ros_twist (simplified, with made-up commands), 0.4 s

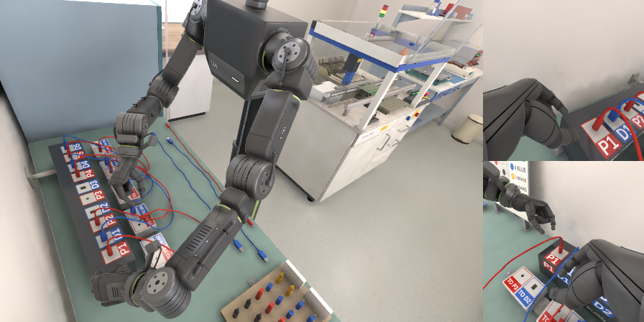R 474 133 168, -23 50 -84, 95 31 -8, 10, tips 12 23 104, 13 56 105, 6 37 62, -9 34 55, -18 33 50. L 591 274 131, -16 -73 -67, -98 21 1, 13, tips 13 -21 104, 13 -58 106, 6 -37 62, -8 -33 56, -18 -32 50. Base. Camera 611 612 743, -56 -53 -64, -77 61 18

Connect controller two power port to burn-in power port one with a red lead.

right_twist: {linear: {x: -0.016, y: -0.008, z: -0.014}, angular: {x: -0.27, y: -0.49, z: 0.41}}
right_gripper: {position: 0.011}
right_thumb: {thumb_x: 0.000, thumb_y: 0.000, thumb_z: 0.000}
right_index: {index_x: 0.000, index_y: 0.000, index_z: 0.000}
right_middle: {middle_x: 0.000, middle_y: 0.000, middle_z: 0.000}
right_ring: {ring_x: 0.000, ring_y: 0.000, ring_z: 0.000}
right_little: {little_x: 0.000, little_y: 0.000, little_z: 0.000}
left_twist: {linear: {x: 0.000, y: 0.000, z: 0.000}, angular: {x: 0.00, y: 0.00, z: 0.00}}
left_gripper: {position: 0.014}
left_thumb: {thumb_x: 0.000, thumb_y: 0.000, thumb_z: 0.000}
left_index: {index_x: 0.000, index_y: 0.000, index_z: 0.000}
left_middle: {middle_x: 0.000, middle_y: 0.000, middle_z: 0.000}
left_ring: {ring_x: 0.000, ring_y: 0.000, ring_z: 0.000}
left_little: {little_x: 0.000, little_y: 0.000, little_z: 0.000}
cmd_vel: {linear: {x: 0.000, y: 0.000}, angular: {z: 0.000}}
